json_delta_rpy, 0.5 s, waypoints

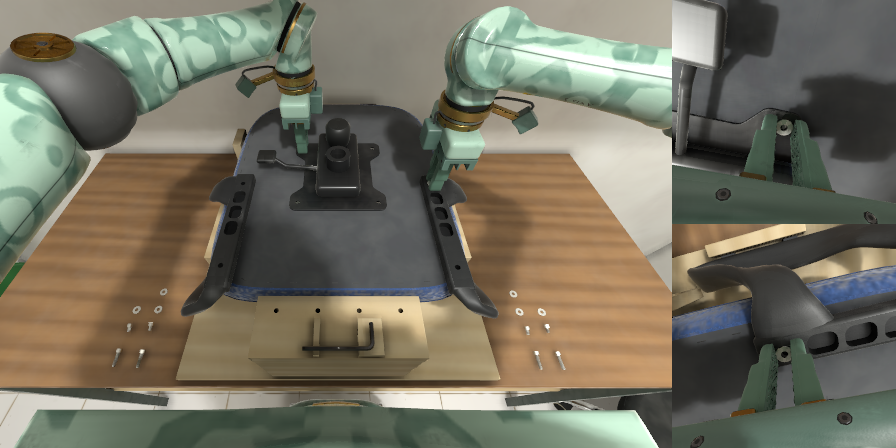R 485 -176 1031, 0 0 -100, -100 1 0, 14. L 605 70 1014, 0 0 -100, 100 1 0, 15. Base. Head 0 54. Camera 130 0 1387, 58 0 -81, 0 -100 0

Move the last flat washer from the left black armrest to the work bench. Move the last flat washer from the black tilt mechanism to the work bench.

{"right": {"position": {"x": -0.6, "y": -4.1, "z": 12.4}, "rotation": {"roll": 0.0, "pitch": 0.1, "yaw": -0.1}, "grip": 0.00}, "left": {"position": {"x": -3.7, "y": 7.1, "z": 20.6}, "rotation": {"roll": 0.0, "pitch": 0.2, "yaw": 1.0}, "grip": 0.00}, "base": {"forward": 0.0, "left": -0.1, "turn_left": 0.0}}
